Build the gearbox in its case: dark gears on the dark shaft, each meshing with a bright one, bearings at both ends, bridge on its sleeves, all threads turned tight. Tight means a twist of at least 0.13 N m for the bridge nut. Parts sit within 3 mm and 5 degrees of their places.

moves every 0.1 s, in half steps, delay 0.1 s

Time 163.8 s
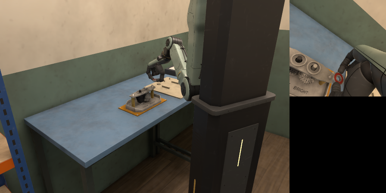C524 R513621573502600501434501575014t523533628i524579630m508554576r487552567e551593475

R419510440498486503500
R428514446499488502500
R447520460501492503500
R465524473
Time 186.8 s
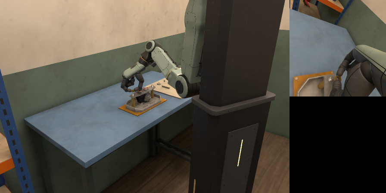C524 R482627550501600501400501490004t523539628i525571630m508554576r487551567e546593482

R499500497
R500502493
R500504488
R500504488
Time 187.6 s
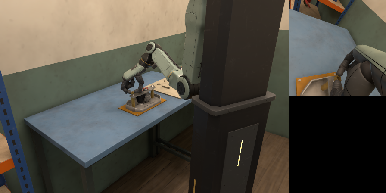C524 R482628547500600500400500490004t523539628i525571630m508554576r487551567e547593480

R500508500
R500506500
R500504500500504500500
R500502500500514500500
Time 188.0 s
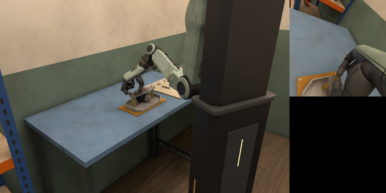C524 R482630547500600500400500491004t523539628i525570630m508554576r487551567e547593479

R500502500500530500500
R500502500500550500500
R502502501500562500500
R502502501500564500500
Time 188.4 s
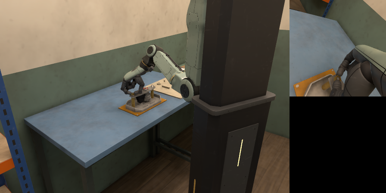C524 R483630547500600500401500513004t523539628i525570630m508554576r487551567e550593474

R500502500503562499500
R501502498503560499500
R501502498500558500500
R500502500500558500500
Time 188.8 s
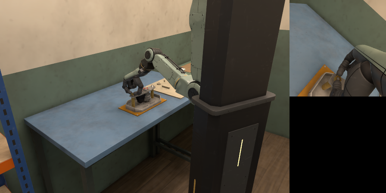C524 R483630547500600500421500561004t523539628i525570630m508554576r487551567e556593464

R500502500502550501500
R500500500502528501500
hold
hold
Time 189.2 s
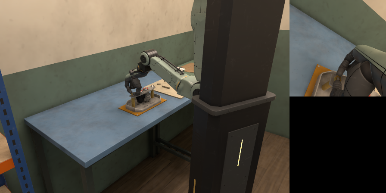C524 R483630547499600500441500581004t522539628i525570630m508554576r487551567e559592462

Rt501504499
Rt500502499i500498499
Rt500500499i500501500
Rt500499500
Ri500501500
Rt500499500i500501500
Rt500498500i500502500
Rt500497500i499503500
R498502499i500502500
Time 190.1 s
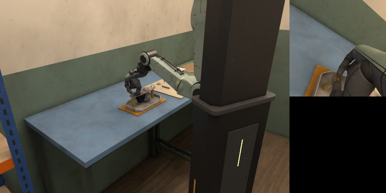C524 R483630547500600500442500581007t522537628i525572630m508554576r487551567e559592462

R491500492t500499500i499503500m500499503r500499502
R481496481t500501500m500499507r500499506
R494496480m500500507r500499508
R521498485m500500507r500499507
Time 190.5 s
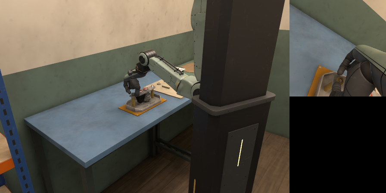C524 R481630545500600500442500581011t522535628i524576630m508553579r487550569e560592462

R536500503m500500506r500499506
R536500525i500499500m500499505r500499504
R522502533
R499502532i500496499
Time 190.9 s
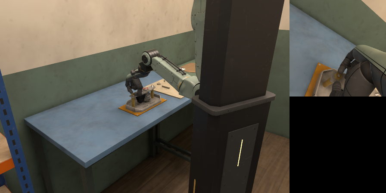C524 R485629545500600500441499581012t522535628i523580631m508553587r487549577e561592459

R475500517
R460500496i500499500r500500501
R466500479i500501500
R478500467t505503499
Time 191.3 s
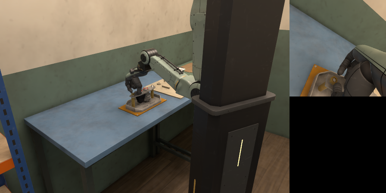C524 R483630549500600500442500581012t518533629i524576630m508552589r487549579e558593463

R499502471t504503499
R525502483t501502500
R538500503t500501500
R537500523t499500500i500499500
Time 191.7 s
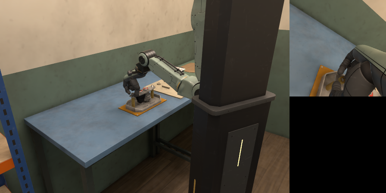C524 R482630544500600500442500581009t523536629i524577630m508552589r487549580e562592460

R520502532i500495499
R494502532
R472500518
R462500497
